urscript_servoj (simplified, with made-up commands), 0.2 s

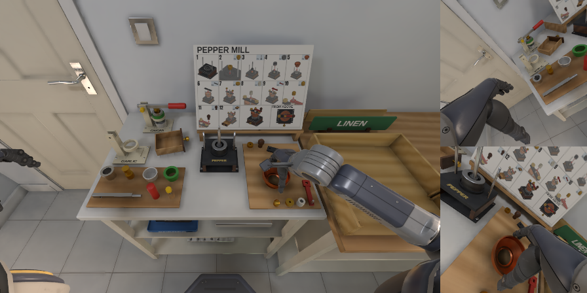R joints 64 61 -94 120 34 -78 54, 449 -188 54, 0 1 -100, 100 2 0, 96, tips 15 -12 123, 24 104 125, 7 106 125, -10 40 66, -21 39 60. L joints -81 -59 137 108 74 -103 -12, 328 479 197, 0 0 -100, -100 0 0, 96, tips 15 12 123, 21 -106 124, 4 -106 125, -13 -107 122, -28 -104 102. Torso joints 560. Base. Head 0 49. Camera 110 1 579, 66 0 -75, 0 -100 0
right: servoj([1.1196, 1.0628, -1.6402, 2.0903, 0.5864, -1.3570, 0.9360])
right: rq_move(0)
right: set_thumb([0.015, -0.012, 0.123])
right: set_index([0.024, 0.104, 0.125])
right: set_middle([0.007, 0.106, 0.125])
right: set_ring([-0.010, 0.040, 0.066])
right: set_little([-0.021, 0.039, 0.060])
left: servoj([-1.4097, -1.0246, 2.3889, 1.8879, 1.2844, -1.7998, -0.2017])
left: rq_move(0)
left: set_thumb([0.015, 0.012, 0.123])
left: set_index([0.021, -0.106, 0.124])
left: set_middle([0.004, -0.106, 0.125])
left: set_ring([-0.013, -0.107, 0.122])
left: set_little([-0.028, -0.104, 0.102])
set_torso([0.560])
set_base([0.000, 0.000, 0.0000])
set_head([0.0020, 0.8497])

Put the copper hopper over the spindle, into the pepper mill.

right: rq_move(47)
right: set_thumb([0.015, 0.004, 0.125])
right: set_index([0.024, 0.092, 0.126])
right: set_middle([0.007, 0.094, 0.125])
set_head([0.0047, 0.8494])
